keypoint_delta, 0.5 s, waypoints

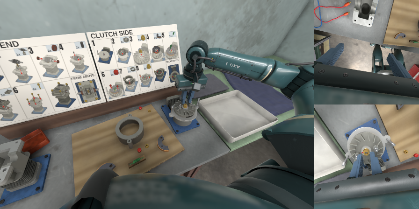R 129 365 399, 0 100 0, -98 0 -17, 18. L -407 182 46, 0 100 0, 93 0 37, 110. Base. Camera 1309, 0 70 71, 100 0 0

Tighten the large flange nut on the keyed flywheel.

R500500500470500530530501468 L500500500 B501500500
